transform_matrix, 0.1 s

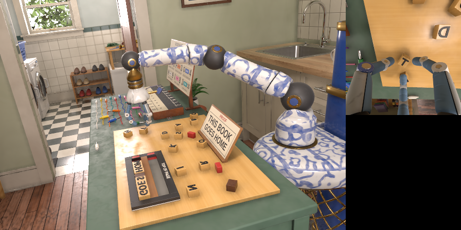R 589 -223 67, -3 -4 -100, 50 87 -5, 46, tips 0 -31 147, 27 16 147, -27 15 147. Base. Camera 645 862 480, -16 -92 -35, -97 21 -11
matrix: -0.868 0.496 -0.030 0.589 0.497 0.867 -0.040 -0.223 0.007 -0.050 -0.999 0.067; gripper: 0.046; thumb: 0.000 -0.031 0.147; index: 0.027 0.016 0.147; middle: -0.027 0.015 0.147
base: 0.000 0.000 0.000

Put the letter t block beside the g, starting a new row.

matrix: -0.859 0.512 -0.033 0.588 0.513 0.857 -0.046 -0.229 0.005 -0.056 -0.998 0.065; index: 0.027 0.016 0.146
